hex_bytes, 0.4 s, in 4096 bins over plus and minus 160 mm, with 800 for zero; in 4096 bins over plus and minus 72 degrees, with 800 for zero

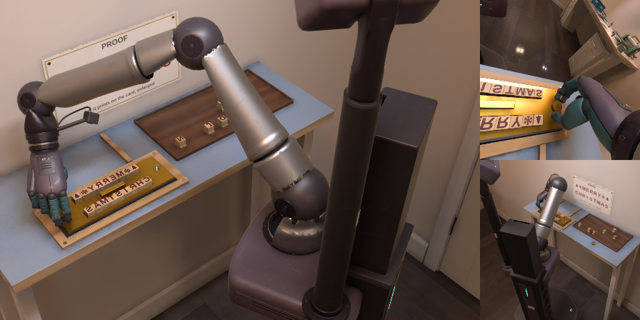R -353 979 940, 0 100 0, 23 0 -97, 27, tips 14 26 124, 24 68 125, 6 68 125, -10 40 66, -21 39 60. Base. Camera 1013, 1 66 75, 100 -2 0

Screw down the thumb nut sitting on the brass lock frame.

8017FF80E80380D7FEC6F8027F28007F47EE8028047FB802800800800800800800800800800
